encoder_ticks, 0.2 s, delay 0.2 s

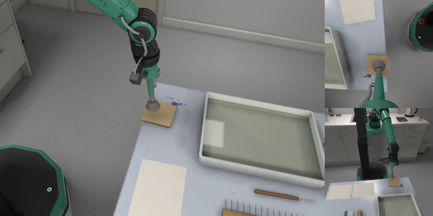R joints 81 60 8 58 1 45 -81, 161 -605 50, 3 -15 -99, 0 99 -15, 40. Torso joints 680. Camera -444 -692 677, 69 7 -72, 18 -98 9
2965,2728,2142,2709,2055,2563,1126,40,680

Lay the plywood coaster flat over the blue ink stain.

2969,2779,2146,2677,2057,2539,1121,0,680
